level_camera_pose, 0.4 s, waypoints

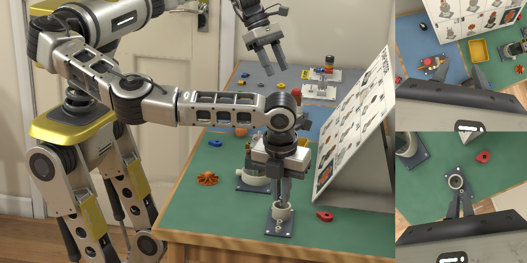R 182 674 1151, 10 98 18, 89 0 -46, 9. L 222 568 1648, 40 84 -37, -68 0 -73, 52. Base. Camera 753, 0 42 91, 100 -1 0
R545668538510598518589500454009 L555642662540584463432500427052 B500500500

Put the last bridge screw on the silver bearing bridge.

R545656538510598518589500454000 L555630662
